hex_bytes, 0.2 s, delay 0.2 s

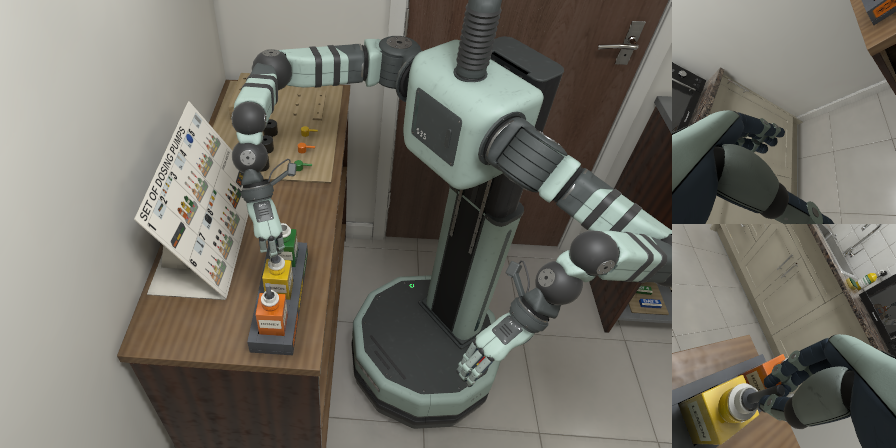R -130 875 753, -1 100 0, 31 1 -95, 4, tips 13 29 105, 20 47 106, 5 45 105, -8 34 54. L 265 875 491, -1 100 -1, 87 1 50, 81, tips 13 10 103, 18 -89 104, 3 -89 105, -11 -90 102. Base. Camera 1067, 0 73 69, 100 0 0

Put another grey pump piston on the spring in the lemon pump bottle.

7F680384B800800800F978008008008008008008008008008008008007FC801802800800800000800800800800800800800800800800800800800800800
